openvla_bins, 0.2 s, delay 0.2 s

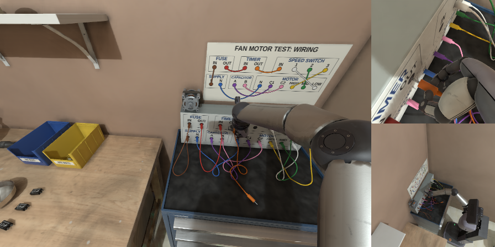R 222 40 665, -35 27 90, 87 44 21, 1, tips 15 28 90, 16 47 91, 6 38 53, -9 36 47. Base. Head 6 38. Camera 1530, 0 -79 -61

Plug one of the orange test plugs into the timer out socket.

128 126 128 128 128 128 0 128 128 128 128 128 128 128 128 128 128 128 128 128 128 128 128 128
